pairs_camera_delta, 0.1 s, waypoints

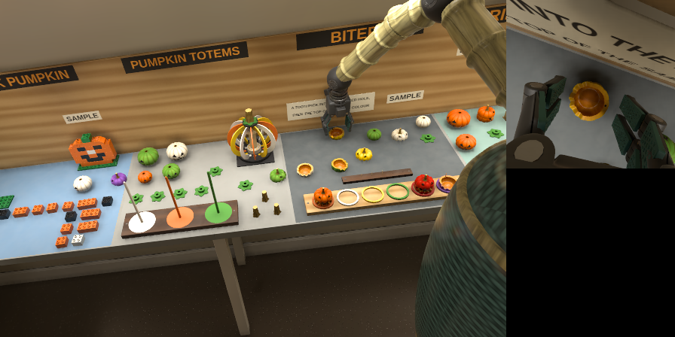R 324 -161 1630, 11 65 75, 99 -16 0, 77. Base. Camera 1054, -12 -73 -67

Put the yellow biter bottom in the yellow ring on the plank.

position x=-1 y=-1 z=-1 rotation rx=+0.4 ry=-0.2 rz=-0.2 | base forward=+0 left=+0 turn_left=-0.1
